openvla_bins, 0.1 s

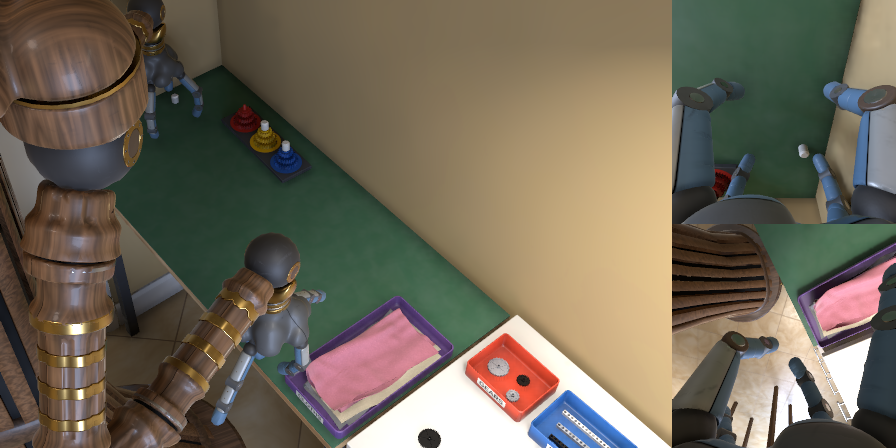R -110 230 1552, -6 63 78, 83 46 -31, 28, tips 0 -24 179, 146 0 157, 0 24 179, -146 0 158. L -423 -281 2196, -3 66 75, -100 -8 3, 149, tips 0 85 179, 84 0 179, 0 -84 179, -84 0 179. Base. Camera 2297, 3 -66 -75

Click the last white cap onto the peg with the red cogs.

128 128 128 128 128 128 37 128 128 128 128 128 128 128 128 128 128 128 128 128 129 129 128 128 128 196 128 128 128 128 128 128 128 128 128 128 128 128 128 128 128
